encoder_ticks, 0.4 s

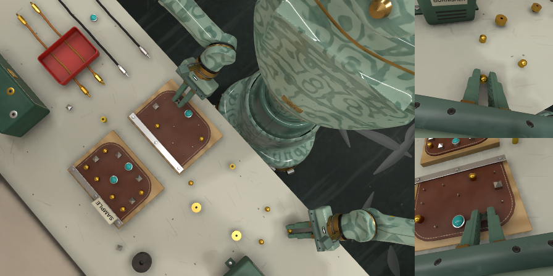R joints 25 54 -97 121 -5 -94 -39, 289 -249 34, 75 -11 -65, -15 -99 0, 13. L joints 27 62 -82 103 -35 -17 -83, 370 237 17, 61 -47 -64, -62 -79 0, 14. Torso joints 443. Base. Camera 404 -40 1125, -8 -7 -99, -64 77 -1
2328,2664,940,3420,1987,977,1599,13,2357,2748,1111,3218,1650,1853,1100,14,443,0,0,2048

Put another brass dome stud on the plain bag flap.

2329,2664,940,3420,1987,977,1599,0,2384,2767,1086,3249,1687,1838,1083,0,443,0,0,2048
